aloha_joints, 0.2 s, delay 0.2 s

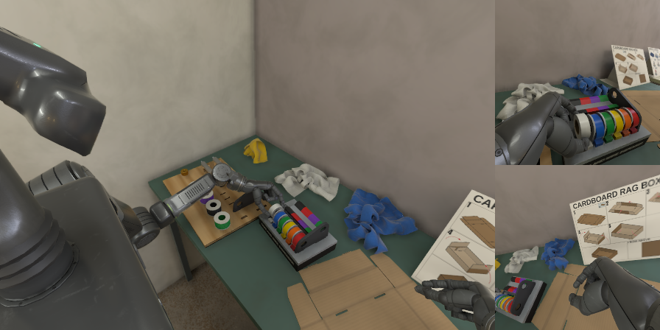R joints 30 45 -16 96 74 -68 49, 520 -237 210, -5 78 -62, 95 -14 -26, 3, tips 15 33 124, 16 60 125, 6 44 74, -10 40 66, -21 39 60. L joints 15 24 -1 85 76 -59 -10, 512 208 85, 4 -72 -69, -97 15 -21, 28, tips 15 -17 124, 15 -75 125, 7 -45 63, -10 -42 56, -22 -42 51. Torso joints 380. Base. Camera 71 -235 741, 48 64 -60, 79 -61 -3
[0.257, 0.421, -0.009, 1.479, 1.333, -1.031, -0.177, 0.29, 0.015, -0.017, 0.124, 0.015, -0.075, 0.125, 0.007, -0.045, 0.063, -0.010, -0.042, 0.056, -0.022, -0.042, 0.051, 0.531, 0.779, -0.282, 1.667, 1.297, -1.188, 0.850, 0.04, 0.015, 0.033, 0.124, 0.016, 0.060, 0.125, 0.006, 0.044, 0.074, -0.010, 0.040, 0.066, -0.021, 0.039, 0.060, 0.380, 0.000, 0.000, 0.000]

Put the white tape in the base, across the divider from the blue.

[0.249, 0.424, -0.007, 1.490, 1.329, -1.029, -0.173, 0.13, 0.016, -0.036, 0.121, 0.017, -0.057, 0.122, 0.007, -0.045, 0.063, -0.010, -0.042, 0.057, -0.021, -0.041, 0.051, 0.531, 0.779, -0.282, 1.668, 1.297, -1.188, 0.850, 0.04, 0.015, 0.033, 0.124, 0.016, 0.060, 0.125, 0.006, 0.044, 0.074, -0.010, 0.040, 0.066, -0.021, 0.039, 0.059, 0.380, 0.000, 0.000, 0.000]
